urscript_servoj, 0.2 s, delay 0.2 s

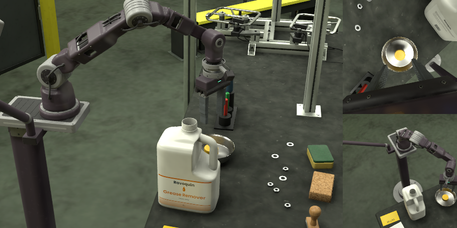R joints 5 49 40 86 -35 58 -102, 579 99 159, 0 0 -100, -56 -83 0, 64. Camera 755 -1399 1021, -18 85 -49, 98 20 -1
servoj([0.0940, 0.8568, 0.6977, 1.5006, -0.6091, 1.0067, -1.7812])
rq_move(106)

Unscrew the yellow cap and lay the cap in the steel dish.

halt
